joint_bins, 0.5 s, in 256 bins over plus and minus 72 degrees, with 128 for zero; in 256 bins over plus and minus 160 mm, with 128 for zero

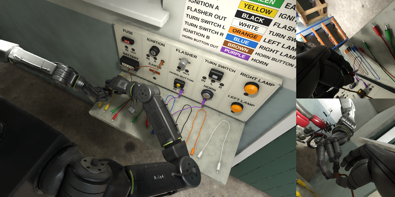R joints 37 39 -49 113 98 -47 -55, 423 9 192, 12 55 -83, -9 84 54, 21, tips 12 22 105, 20 57 105, 5 56 105, -9 34 56, -18 33 50. L joints 78 55 -110 128 48 -12 -71, 418 32 160, 77 -51 -39, 63 72 30, 7, tips 13 -28 105, 20 -46 106, 6 -48 105, -9 -36 47, -18 -35 43. Torso joints 765. Base. Camera 82 -361 868, 47 27 -84, 49 -87 -1

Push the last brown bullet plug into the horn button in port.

126 126 127 125 127 129 125 64 128 130 128 128 128 128 128 127 128 128 128 128 128 128 128 128 128 128 128 128 128 128 0 128 128 128 128 128 128 128 128 128 128 128 128 128 128 128 128 128 128 128
